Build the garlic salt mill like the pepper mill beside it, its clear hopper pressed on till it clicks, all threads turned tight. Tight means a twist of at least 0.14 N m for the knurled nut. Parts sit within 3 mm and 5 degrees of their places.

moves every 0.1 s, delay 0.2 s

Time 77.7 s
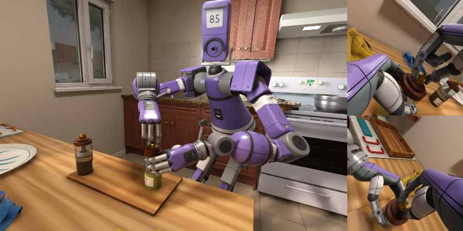C512 R483549378501600498521498402000t504537625i526557626m507544570r490542562e468518474 L484561378416534542544500590051t515487624i521422625m504421625r488423622e608557397

Rt513512496i494487494
R500500500t513514495i495486494
Rt512515494i495485493
Rt511517494i496484494
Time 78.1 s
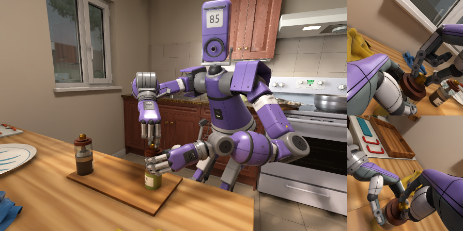C512 R483549378501600498521498402003t508534625i523560626m507544570r490542562e468518474 L484562378416534542545500590051t515487624i521422625m504421626r488423622e608557397

hold
Rt509518493
Rt503498499i499502499
Rt502495499i499505499
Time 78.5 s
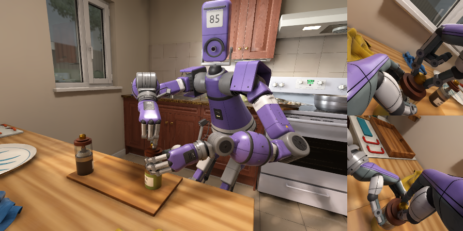C512 R483549378501600498521498402006t514532625i516562626m507544570r490542562e468518474 L484562378416534542545500590051t515487624i521422625m504421626r488423622e608557397

Rt500496500
Rt494498500i505502500
Rt488502500i511498500
Rt485506500i514494500
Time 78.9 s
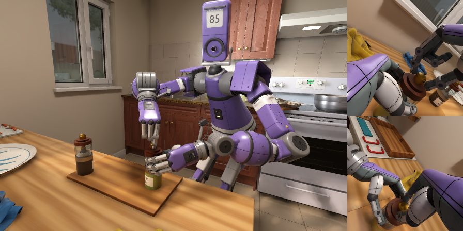C512 R483549378501600498521498402012t516528624i515566625m507544570r490542562e468518474 L484561378416534542545500590051t515487624i521422625m504421626r488423622e608557397

Rt489508500i509493500
Rt499510500i502491499
Rt509514499i495486497
Rt513516497i493484495
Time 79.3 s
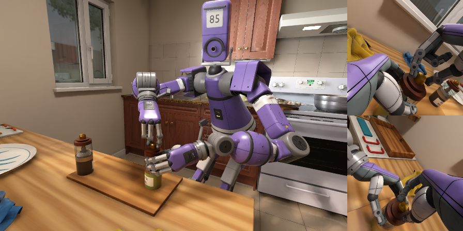C512 R483549378501600498521498402002t501535625i529559625m507544570r490542562e468518474 L484561378416534542544500590051t515487624i521422625m504421626r488423622e608557397

Rt514510498i494488496
Ri494488495
Rt513510497i493488494
Rt513512496
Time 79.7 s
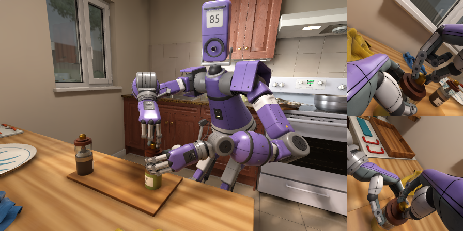C512 R483549378501600498521498402000t505537625i527558626m507544570r490542562e468518474 L484561378416534542544500590051t515487624i521422625m504421625r488423622e608557397

Rt513514495i494487494
Rt513515494
Rt512517494i496485494
Rt511518494
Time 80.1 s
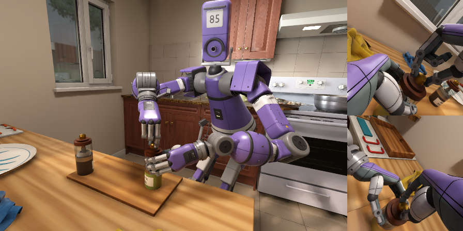C512 R483549378501600498521498402005t509532625i520561626m507544570r490542562e468518474 L484562378416534542545500590051t515487624i521422625m504421625r488423622e608557397

hold
Rt503499499i499501500
Rt502496499i500504500
Rt501495500i500504500
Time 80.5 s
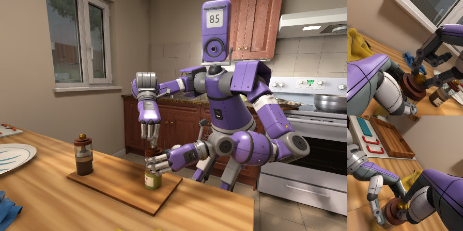C512 R483549378501600498521498402006t516532625i515562625m507544570r490542562e468518474 L484561378416534542545500590051t515488624i521423625m504421625r488423622e608557397

Rt497497500i503503500
Rt490500500i509500500
Rt485505500i512496500
Rt487507500i512493500
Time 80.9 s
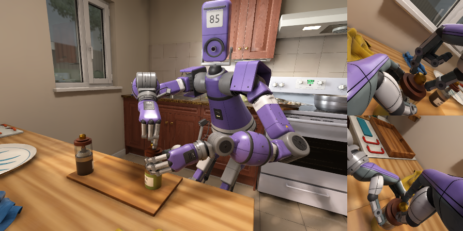C512 R483549378501600498521498402013t513527624i519567626m507544570r490542562e468518474 L484561378416534542545500590051t515487624i521423625m504421626r488423622e608557397

Rt495509500i505491499
Rt505513499i497488497
Rt512516498i493484495
Rt514510499i493488496
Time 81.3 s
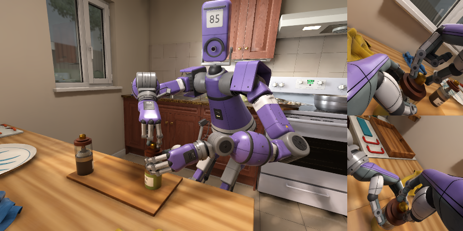C512 R483549378501600498521498402002t502535625i529559625m507544570r490542562e468518474 L484561378416534542544500590051t515487624i521423625m504421626r488423622e608557397

Rt513509498
Rt513510497
Rt512512496i495487495
Rt512514495i495487494
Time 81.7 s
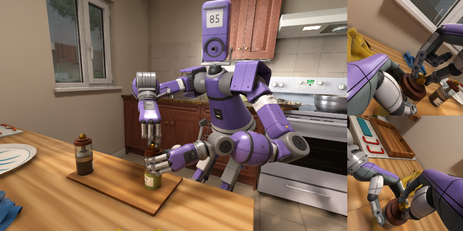C512 R483549378501600498521498402002t506535625i525558626m507544570r490542562e468518474 L484562378416534542545500590051t515488624i521423625m504421626r488423622e608557397

Rt512515495i495486494
Rt511516494 Lm500514497r500507498
Rt510517494i497484494
Rt509518493
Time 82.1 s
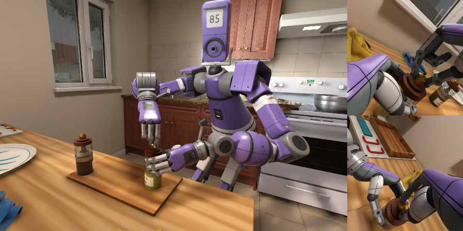C512 R483549378501600498521498402005t512532625i519561626m507544570r490542562e468518474 L484561378416534542545500590051t515488624i521423625m504421626r488423622e608557397

Rt503500500i497501500
Rt501497499i500504500
Rt500495500i499505500
Rt498497499i501504499
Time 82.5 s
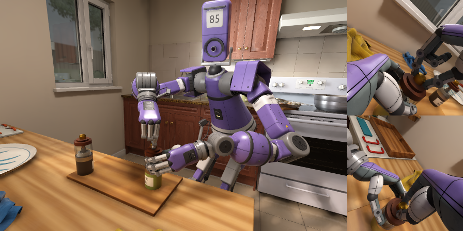C512 R483549378501600498521498402007t517531625i515563626m507544570r490542562e468518474 L484561378416534542545500590051t515487624i521423625m504421626r487423621e608557397

Rt492499500i506501500
Rt487503500i512497500
Rt485506500i513494500
Rt491508500i508493500
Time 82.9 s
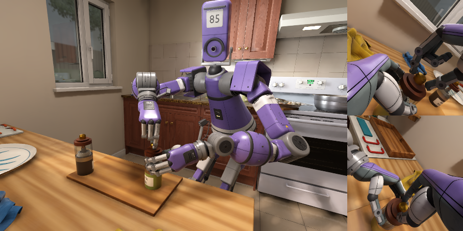C512 R483549378501600498521498402012t510528624i521566626m507544570r490542562e468518474 L484561378416534542545500590051t515487624i521422625m504421626r487423621e608557397

Rt501511499i500490498
Rt510515498i494485496
Rt513516497i493484494
Rt514509499i494488496
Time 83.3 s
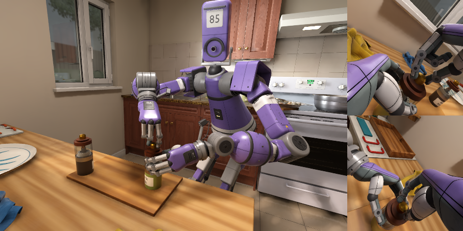C512 R483549378501600498521498402000t503537624i528557625m507544570r490542562e468518474 L484561378416534542545500590051t515487624i521423625m504421626r487423621e608557397

Rt514510498
Rt514510497i494488495
Rt513512496
Rt513514495i495486494
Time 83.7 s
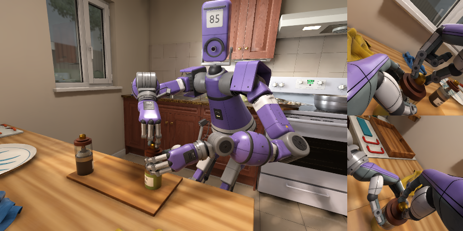C512 R483549378501600498521498402001t506535625i525559626m507544570r490542562e468518474 L484561378416534542545500590051t515487624i521423625m504421626r487423621e608557397

Rt512515494i495485493
Rt512517494
Ri498484494
hold
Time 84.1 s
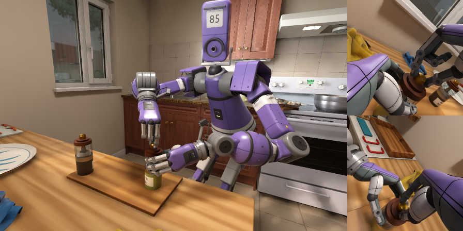C512 R483549378501600498521498402006t511532625i519561626m507544570r490542562e468518474 L484561378416534542545500590051t515487624i521423625m504421626r487423621e608557397

Rt502499499i499502500
Rt502496500i499504500
Rt501496500i499504500
Rt495497500i503502500
